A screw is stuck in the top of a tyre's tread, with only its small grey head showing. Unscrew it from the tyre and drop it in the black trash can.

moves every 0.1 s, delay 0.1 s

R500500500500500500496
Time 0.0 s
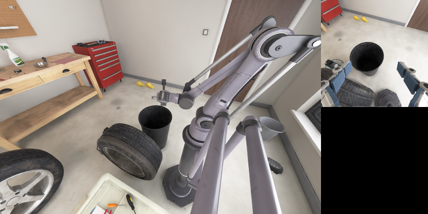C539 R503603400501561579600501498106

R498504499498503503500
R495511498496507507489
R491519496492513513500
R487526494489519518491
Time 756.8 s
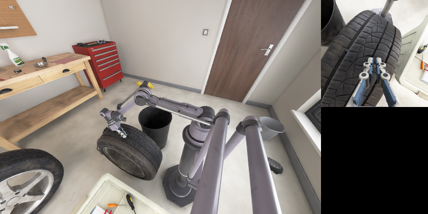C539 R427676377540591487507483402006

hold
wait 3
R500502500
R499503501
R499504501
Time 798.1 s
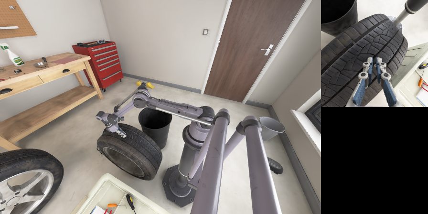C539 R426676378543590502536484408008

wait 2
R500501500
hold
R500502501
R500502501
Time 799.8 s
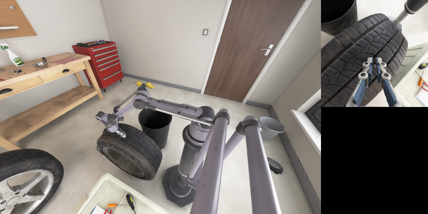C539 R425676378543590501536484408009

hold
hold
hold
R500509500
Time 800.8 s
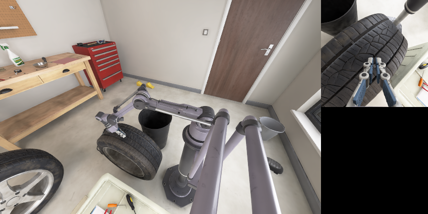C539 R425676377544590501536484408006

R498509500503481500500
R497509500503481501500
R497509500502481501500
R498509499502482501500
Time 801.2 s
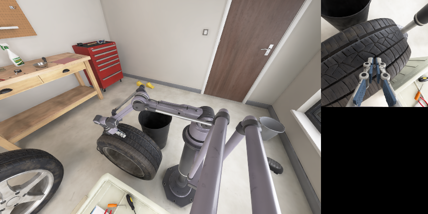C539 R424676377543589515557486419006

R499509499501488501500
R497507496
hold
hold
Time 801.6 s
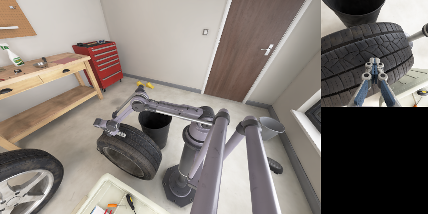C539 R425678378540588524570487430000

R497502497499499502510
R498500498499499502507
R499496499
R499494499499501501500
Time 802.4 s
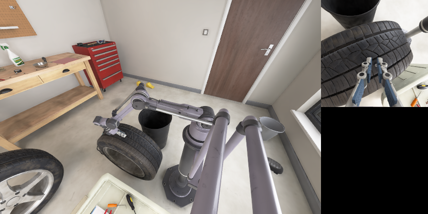C539 R425675378541589518562487423013

R502500499498518501500
R502500499498517501500
R501502499498511500500
R500503500
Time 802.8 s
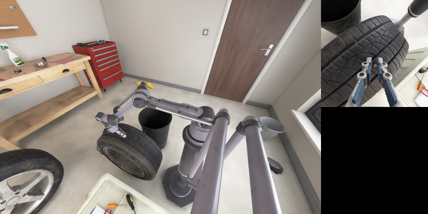C539 R426675377543590504539486409013

hold
hold
hold
R499499501501495500496
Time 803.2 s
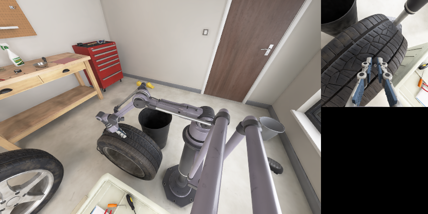C539 R426676377543590502536484408013

R499498502501491500500
R500499500
R501501499500498500500
hold
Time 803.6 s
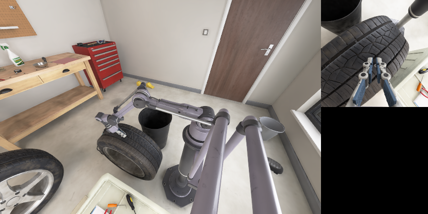C539 R426676377543590506543485411008

R500500499
hold
hold
R500500501
R499500502
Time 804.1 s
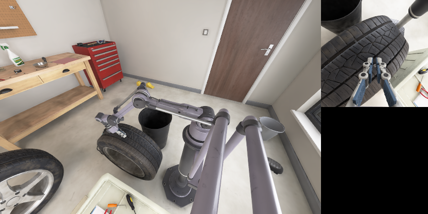C539 R426676377543590506544485411008

R500500501
R501500499
R501500498
hold
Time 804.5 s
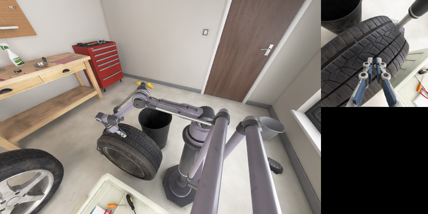C539 R426676377543590506544485411008

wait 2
R500501500
R500502500
R500502500
R500502501
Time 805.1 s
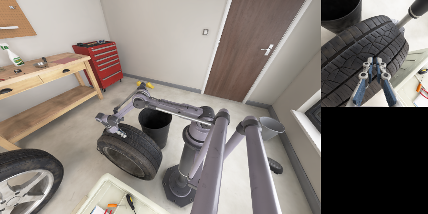C539 R426676377543590506544485411008

R499503501
R499503501
R499504501
R499505501
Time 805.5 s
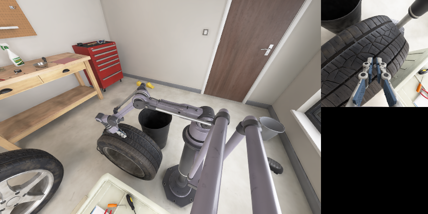C539 R426676377543590506544485411008

hold
hold
R499500500
R499497500
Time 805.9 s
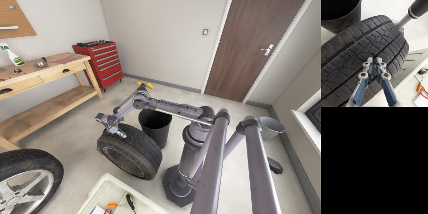C539 R426677377544590506544484411008

R500496501
R500498502
R500500501
R501501499
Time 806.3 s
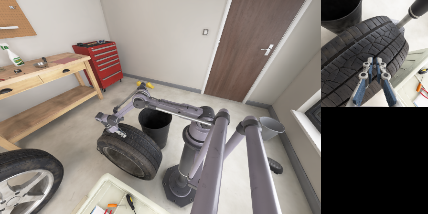C539 R426676377543590506544485411008

hold
hold
hold
R498500501
R497499502
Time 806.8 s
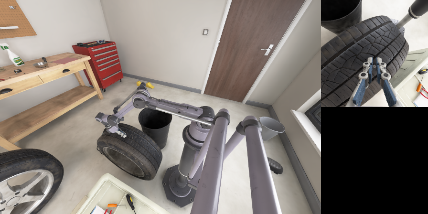C539 R426676377543590506544485411008

R499500501
R501501499
hold
hold
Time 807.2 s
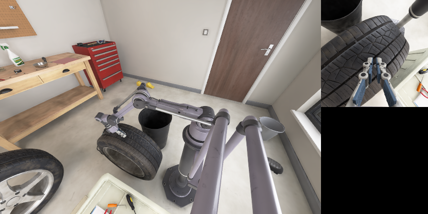C539 R425676378543590506544485411008

hold
R499499501
R498499502
R500500501
R501500499
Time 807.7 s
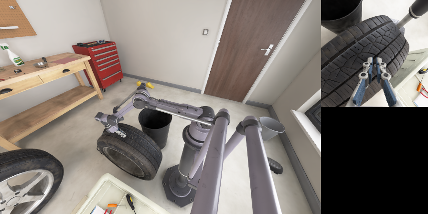C539 R425676378543590506544485411008

R501500498
hold
hold
hold
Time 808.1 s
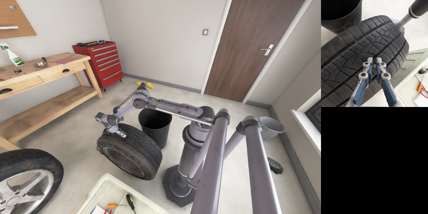C539 R425676377543590506544485411008

R500501500
hold
R500502500
R500502500
R499502501
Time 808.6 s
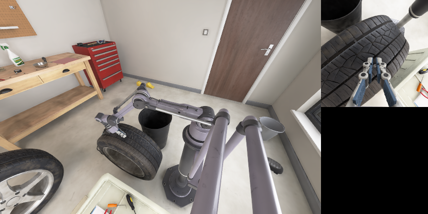C539 R425676377543590506544485411008

R499503501
R498504501
R498505501
hold
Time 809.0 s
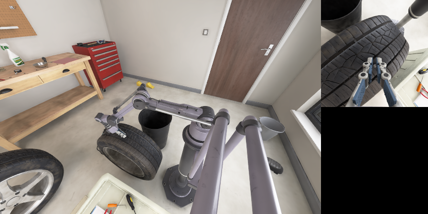C539 R425676377544590506544484411008

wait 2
R499501500
R499497500
R499497501
R499498502
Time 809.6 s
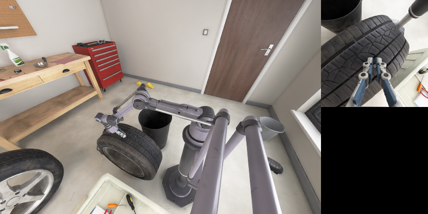C539 R425676377543590506544485411008

R500500501
R501501499
hold
hold
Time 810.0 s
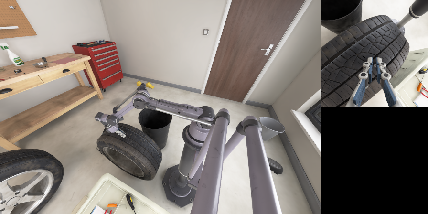C539 R425676378543590506544485411008

hold
R500499501
R499498502
R500499501
R501501499
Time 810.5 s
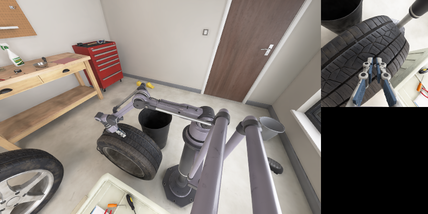C539 R425675378543590506544485411008

R501501498
hold
hold
hold
R499500502
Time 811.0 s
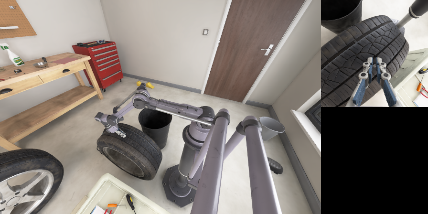C539 R425676377543590506544485411008

R498499503
R499500501
R501501498
hold
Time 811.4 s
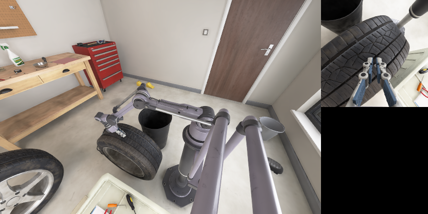C539 R425676378543590506544485411008

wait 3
R500501500
R500502500
R500502500
R499502500
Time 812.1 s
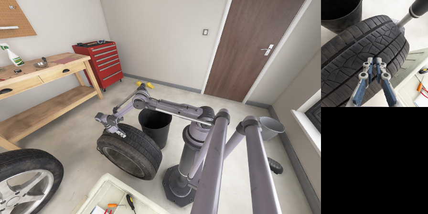C539 R425676378543590506544485411008

R499503501
R499504501
R499505501
hold
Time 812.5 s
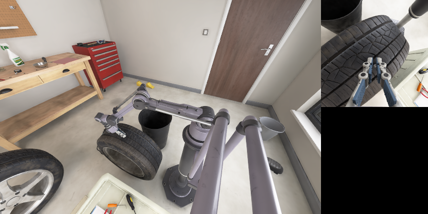C539 R425676378543590506544485411008

hold
R499505501
R499506501501501501491
R499508500
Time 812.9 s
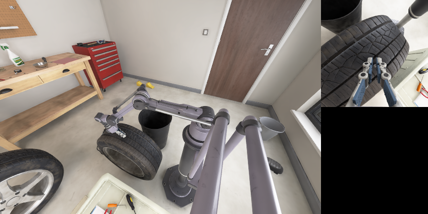C539 R425676378544590506544484411008

R499510500
hold
R500510500
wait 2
R500511501501492501500
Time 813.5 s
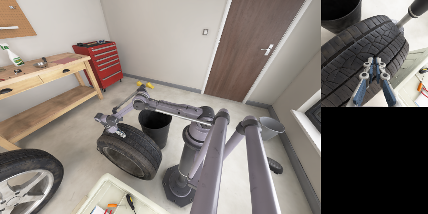C539 R424676377544590506543485411005

R499511501502484501500
R499511501502481501500
R499511501502480501500
R499510501503480501500
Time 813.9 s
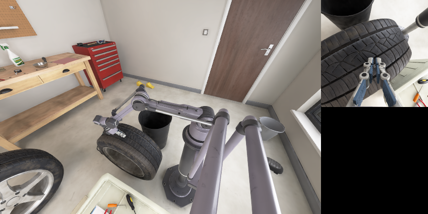C539 R424676378542589517561486422005

R499510501502482501500
R499510501501489501500
hold
hold
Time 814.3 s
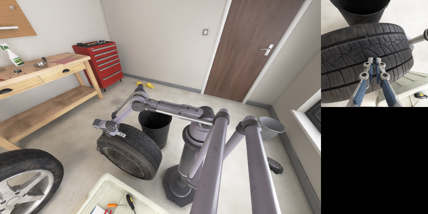C539 R424676377538588527575487435005

R499511501501491501500
R499511500501483501500
R499511500501481501500
R499511500501481500500
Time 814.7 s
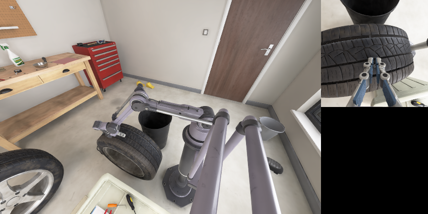C539 R424676377534588534584488447005

R498511500501480500500
R498511500501482501500
R499511501500489501500
R499511501499495501500
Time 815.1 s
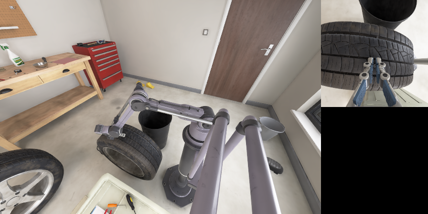C539 R423676377525586544595488470005

hold
hold
R499510500500491501500
R498510499501484501500
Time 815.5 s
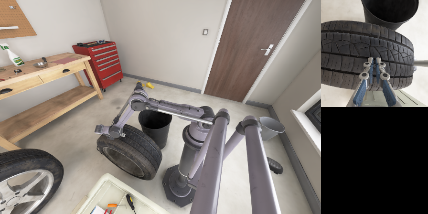C539 R423676377524586545595487473005

R498510498501481501500
R498510498500481500500
R498510498500481500500
R498510498500482500500
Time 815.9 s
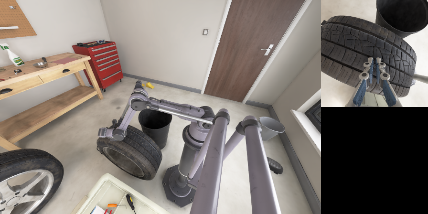C539 R423676377512584552599487499005

R498510499499488501500
R499510499498495501500
hold
hold
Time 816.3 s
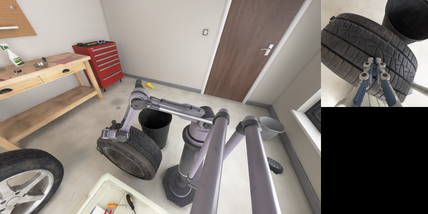C539 R423676377505584555598486512005

R498511498499491500500
R498511497499483500500
R498511497499481500500
R499511497499481500500
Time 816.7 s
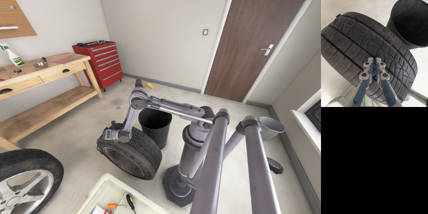C539 R423676376497583556595485527005

R499511497499481500500
R499511497499482499500
R499511498498488499500
R499511498
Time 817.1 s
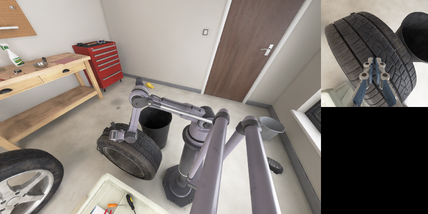C539 R422676376484582556585483550005

hold
hold
R499506499498500500510
R500502499498500500507
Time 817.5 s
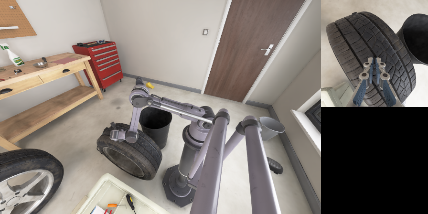C539 R422676376483582555584483551006

R500499499
R501495500
R501493500498506501500
R501494501498513501500
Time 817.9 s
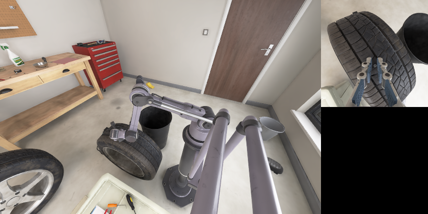C539 R423675376483583554585484551013

R501497502498520501500
R502499502498526501500
R502500502497531501500
R503501502497533501500
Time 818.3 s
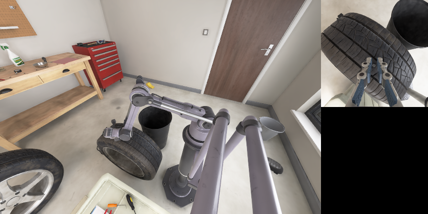C539 R423674376501584554597487520013

R503501501497534501500
R503500501497534501500
R502501501497533502500
R502501501497533502500
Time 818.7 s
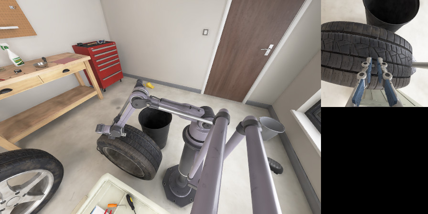C539 R425674377525587543594488469013

R503501500496534501500
R502500499496534502500
R502500499497534502500
R502501500497534501500
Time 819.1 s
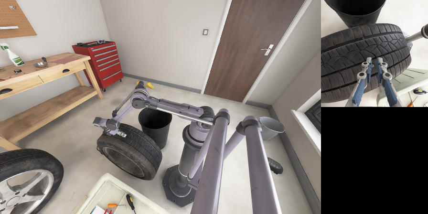C539 R425674377540589521567487427013

R501501500496534501500
R501500499496534502500
R501500499497534502500
R501500499497534502500
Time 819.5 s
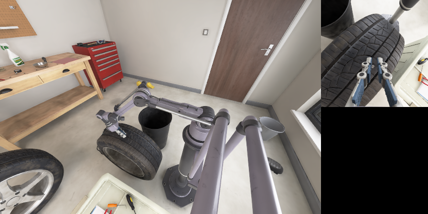C539 R426674376542591494522484404013

R501500499497533501500
R500500499497533501500
R500501499497534502500
R500501500496534502500
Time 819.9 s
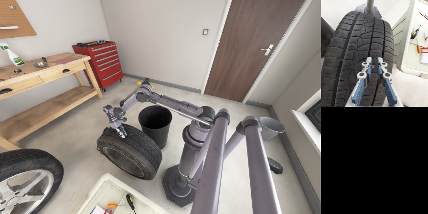C539 R426674376531591471472480406013

R500500500496534502500
R500500500497534502500
R500500500497531501500
R500500500497526501500
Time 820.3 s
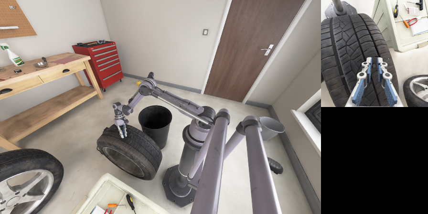C539 R426674376509589456430474433013

R500501500498519501500
R500502500499513501500
R500502500499507500500
R500502500
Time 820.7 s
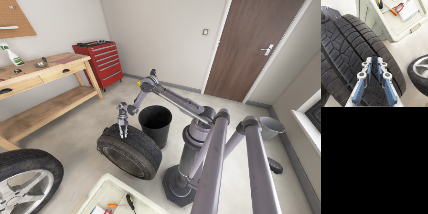C539 R426675376497588453416472453013

R500502500
hold
hold
hold
R499500502501495500496
